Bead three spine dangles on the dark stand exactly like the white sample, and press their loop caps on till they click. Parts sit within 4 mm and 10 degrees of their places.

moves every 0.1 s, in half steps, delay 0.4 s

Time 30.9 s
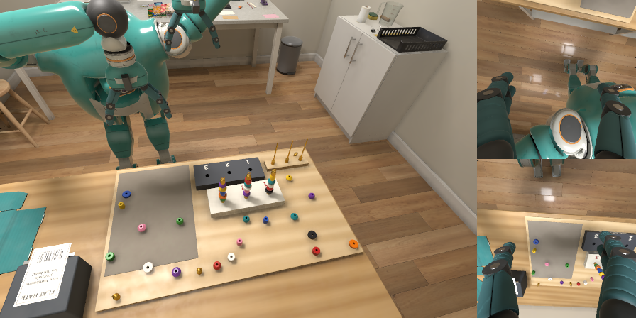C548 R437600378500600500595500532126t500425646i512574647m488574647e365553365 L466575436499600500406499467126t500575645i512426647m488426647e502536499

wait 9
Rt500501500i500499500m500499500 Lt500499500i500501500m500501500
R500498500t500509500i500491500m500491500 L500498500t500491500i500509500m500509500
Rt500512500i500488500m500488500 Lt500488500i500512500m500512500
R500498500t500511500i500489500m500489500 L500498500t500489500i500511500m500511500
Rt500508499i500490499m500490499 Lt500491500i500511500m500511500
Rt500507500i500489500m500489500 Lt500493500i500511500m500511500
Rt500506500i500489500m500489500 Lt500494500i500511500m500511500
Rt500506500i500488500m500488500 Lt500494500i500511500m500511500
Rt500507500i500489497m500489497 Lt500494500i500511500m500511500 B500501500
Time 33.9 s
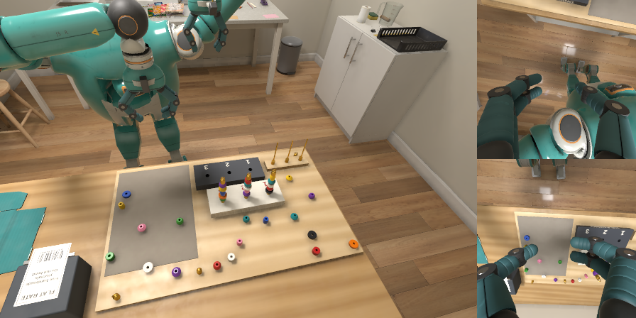C548 R449599376500600500595500531044t500466633i512527631m488527631e376553364 L479574433499600500405499468049t500537646i512470647m488470647e515536496

Ri500501501m500501501 B518537495
B519537495
Li500498500m500498500 B519538494
B519538494
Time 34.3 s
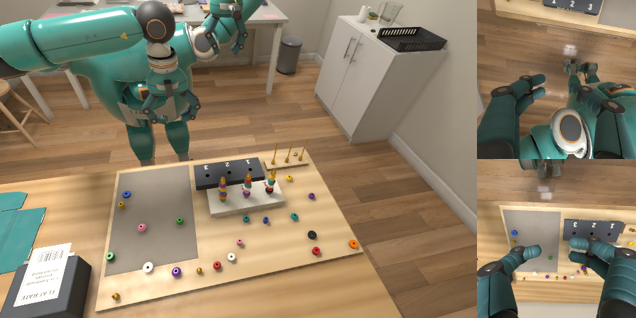C548 R463599373500600500596500529038t500469633i512524630m488524630e391553362 L494574430499600500405499469037t500529645i512475646m488475646e531536492

B518537494
B518537494
B517535495
B516533495
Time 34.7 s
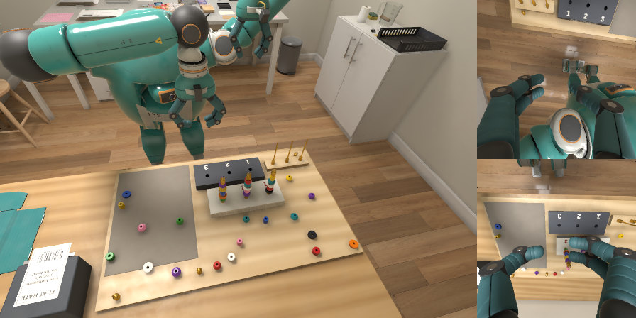C548 R480599369500600500596500528034t500474630i512525631m488525631e407553359 L512574426499600500404499471039t500529646i512473647m488473647e550536487

B515531495
B514529496
B513526496
B511523497
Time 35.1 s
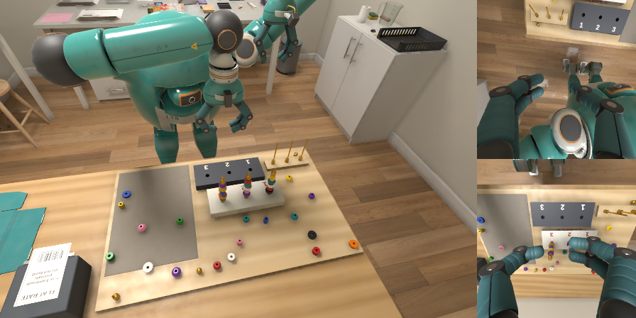C548 R496599365500600500597500526034t500474630i512525631m488525631e423553357 L529574421499600500404499473040t500530646i512472647m488472647e568536482

B509519497
B508516498
B506512498
B504509498
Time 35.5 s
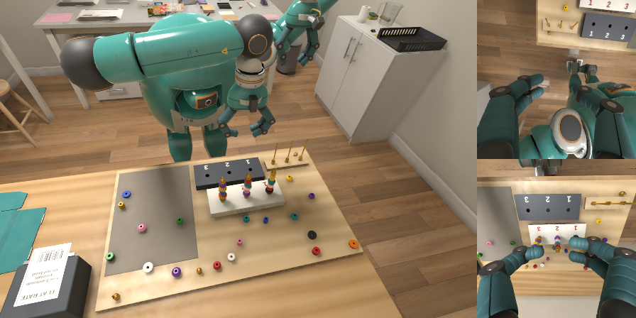C548 R508599362500600500597500525034t500474630i512525631m488525631e435553355 L542575418499600500403499474040t500530646i512472647m488472647e582536478

hold
hold
hold
hold
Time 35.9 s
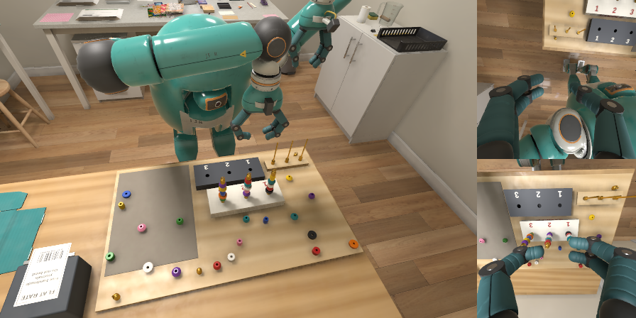C548 R515599360500600500597500524034t500474630i512525631m488525631e442553353 L550575415499600500403499475040t500530646i512472647m488472647e590536475

hold
hold
hold
hold
